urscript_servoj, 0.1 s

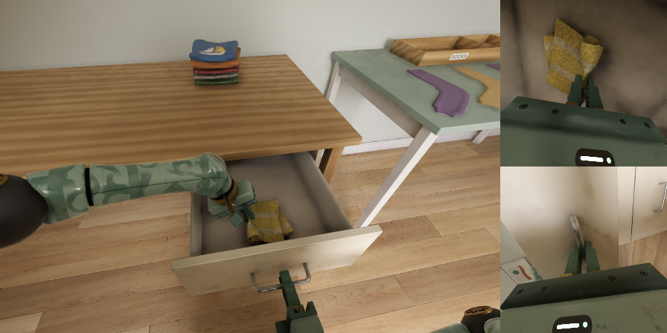R joints 38 35 -101 127 -25 -122 44, 384 -114 663, 98 0 -22, -22 0 -98, 10. L joints 99 11 -105 80 107 -57 82, 562 -62 647, 0 -41 -91, 0 91 -41, 9. Torso joints 125. Base. Head -10 45. Camera 254 -14 1155, 70 -12 -71, -17 -99 0
servoj([0.6590, 0.6180, -1.7605, 2.2178, -0.4291, -2.1271, 0.7753]) # right
rq_move(232) # right
servoj([1.7339, 0.1879, -1.8291, 1.3912, 1.8684, -1.0000, 1.4331]) # left
rq_move(233) # left
set_torso([0.125])
set_base([0.000, 0.000, 0.0000])
set_head([-0.1720, 0.7862])

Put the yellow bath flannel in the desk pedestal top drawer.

servoj([0.6584, 0.6156, -1.7609, 2.2174, -0.4315, -2.1264, 0.7778]) # right
rq_move(255) # right
servoj([1.7115, 0.1931, -1.8320, 1.3796, 1.8529, -0.9869, 1.4145]) # left
rq_move(240) # left
set_base([0.000, 0.000, 0.0002])
set_head([-0.1698, 0.7850])
